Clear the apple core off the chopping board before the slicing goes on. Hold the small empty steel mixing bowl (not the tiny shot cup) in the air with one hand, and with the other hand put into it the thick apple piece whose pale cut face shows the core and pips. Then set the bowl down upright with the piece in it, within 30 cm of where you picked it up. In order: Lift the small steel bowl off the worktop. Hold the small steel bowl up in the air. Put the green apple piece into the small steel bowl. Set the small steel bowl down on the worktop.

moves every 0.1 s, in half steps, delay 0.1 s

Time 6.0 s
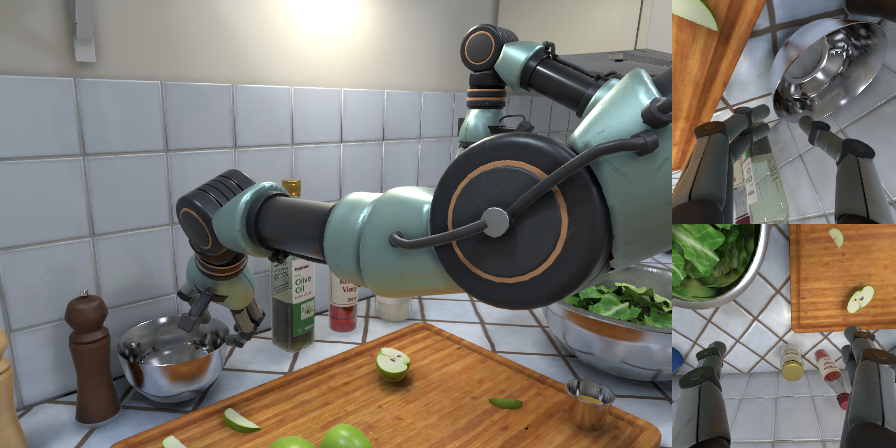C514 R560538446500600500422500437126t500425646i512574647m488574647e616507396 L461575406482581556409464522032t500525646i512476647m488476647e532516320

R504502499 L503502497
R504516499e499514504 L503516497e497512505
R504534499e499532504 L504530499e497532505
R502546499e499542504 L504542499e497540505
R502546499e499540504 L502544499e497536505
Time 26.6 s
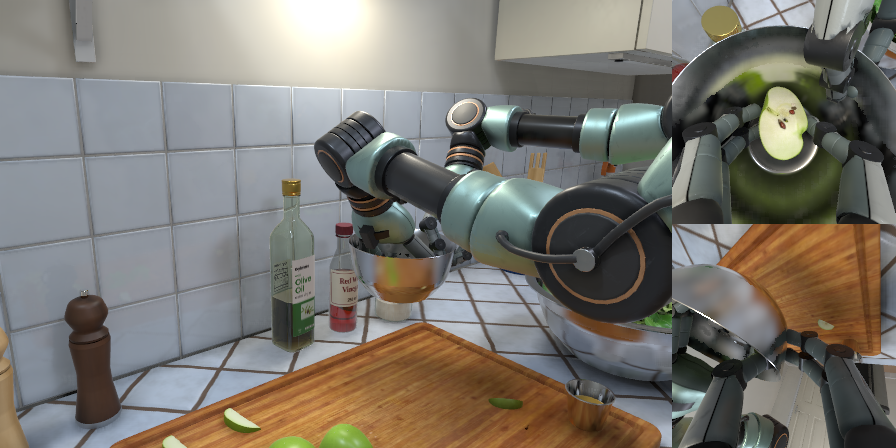C514 R542555423475580445591538514000t500492645i512507646m488505645e618502403 L527562422536583544580498440044t500531644i512466646m488472646e553523332

Lt500506501i500499500m500490501
Lt500503501m500490501
Lm500491500
L499488496
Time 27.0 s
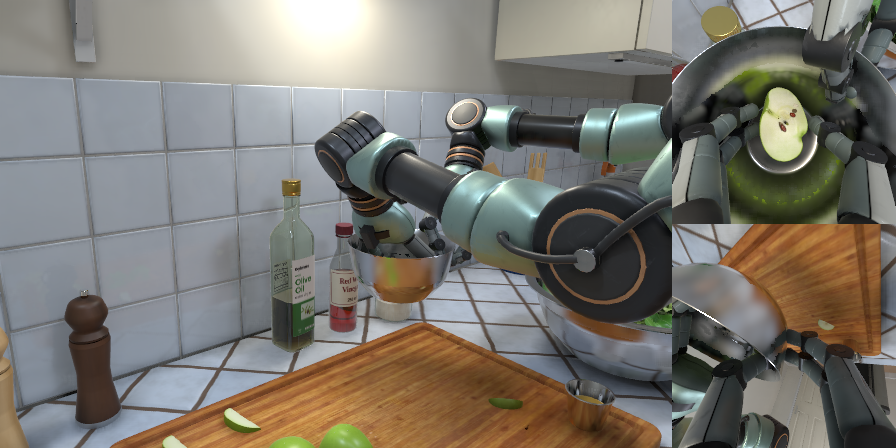C514 R542555423475580445591538514000t500492645i512507646m488505645e618502403 L527562422536582544580498440054t500536645i512464646m488466647e553523332

L498470492m500494500
L492446488t500492500i500508500m500508500
L489422485t500489500i500512500m500512500
L490414482497496497500
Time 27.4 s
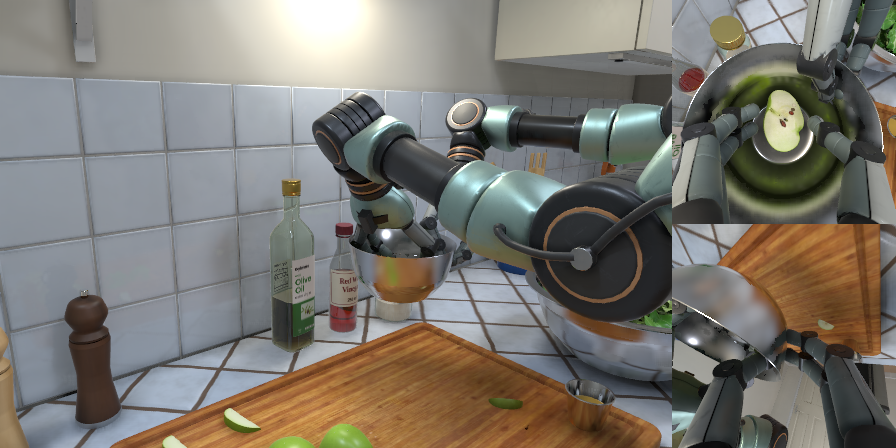C514 R543555423475580445591538514000t500492645i512507646m488505645e618502403 L526554421535583544580498440050t500533645i512467646m488465647e553523332

L494420481493488492500t500495500i500505500m500506500
L500440481491476484500t500499500
L507470483489464478500t500493498i500504499m500505498
L512490484485456473500t500499500i500500501m500501500
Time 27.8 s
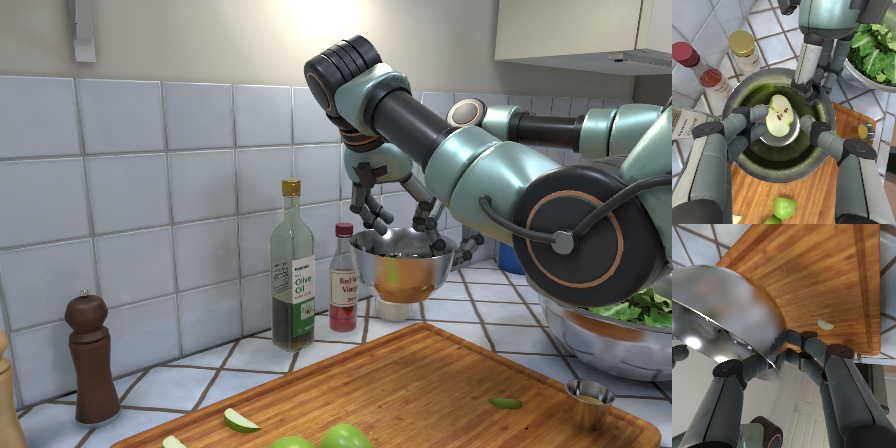C514 R543555423475580445591538514000t500492645i512507646m488505645e618503403 L524540418536582545586489451035t500526645i512475646m488474647e549520333

L512496486484452471500t500494499i500504499m500505499
L510498486483452472500t500502501i500499501m500500501
Ri500472483m500479489 L510498486483452472500
L512498486484454471500
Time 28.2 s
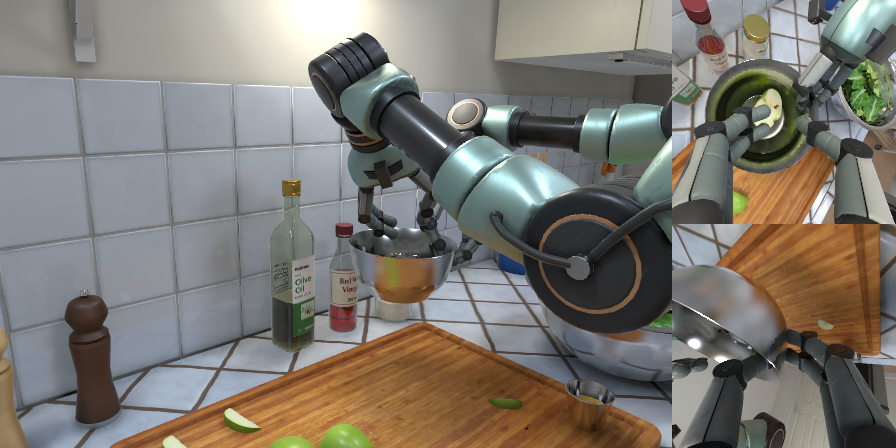C514 R543555423475580445591538514000t500492645i512507646m488505645e618502403 L526539415536580548593467485029t500522645i512477646m488477646e551524330

L512498486484454471500
L512496486485454473500t500501500
L512496486485454473500
L513498487483452472500
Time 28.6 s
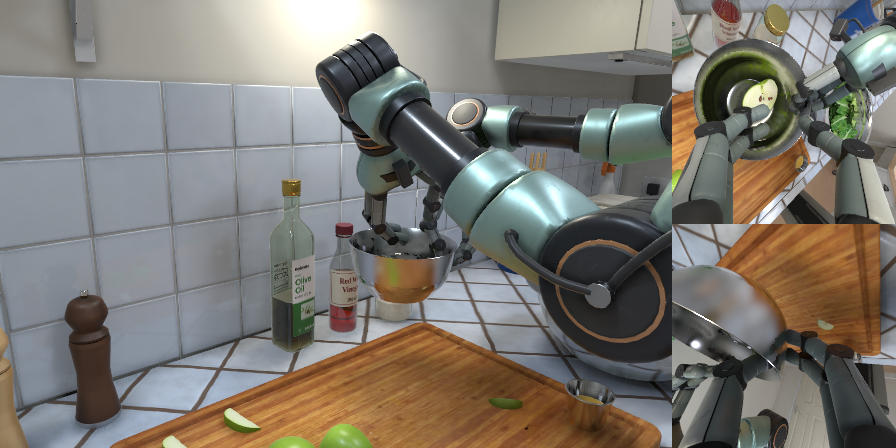C514 R543555423475580445591538514000t500493645i512507646m488505646e618502403 L528539412536578551584449520032t500525645i512476647m488476647e552527327

L511498488483452472500
L513496487484454471500
L512498486485454473500
L512498486483452474500
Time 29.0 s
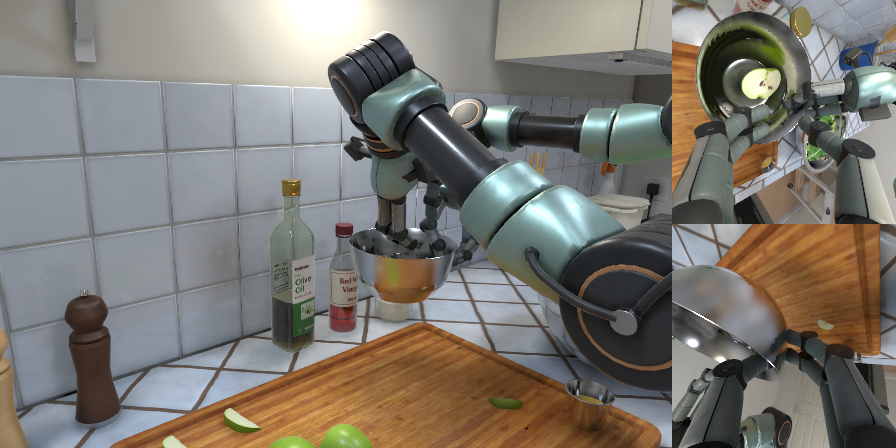C514 R543555423475580445591538514000t500493645i512507646m488505646e618502403 L530539410534577554559438552032t500525645i512476647m488476647e555530324

L512496486483454472500
L513496487484454471500
L511498488485454473500
L513498487484452471500
